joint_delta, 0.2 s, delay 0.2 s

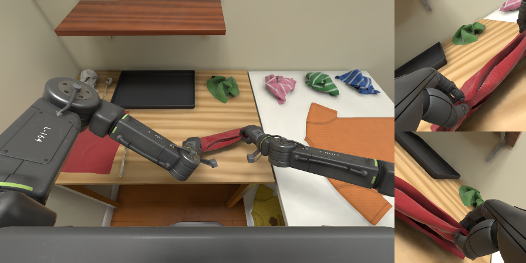R joints 41 61 -84 115 -6 -39 83, 468 -188 909, 24 14 -96, 93 25 27, 0, tips 14 43 100, 16 53 105, 3 49 104, -11 46 102, -24 48 91. L joints 79 16 -128 115 14 -75 136, 411 -9 910, 10 -21 -97, -99 -4 -10, 0, tips 14 -40 101, 17 -50 106, 3 -44 103, -10 -42 102, -23 -43 92. Torso joints 846. Base. Head 0 57. Camera 123 -2 1503, 54 0 -84, 0 -100 0

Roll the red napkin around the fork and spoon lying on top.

R424480525454349528593500t503520487i501479492m501494497r500500500l500500500 L454493478462429513513500t503475484i499523489m501506497r500500500l500500500 B500500500
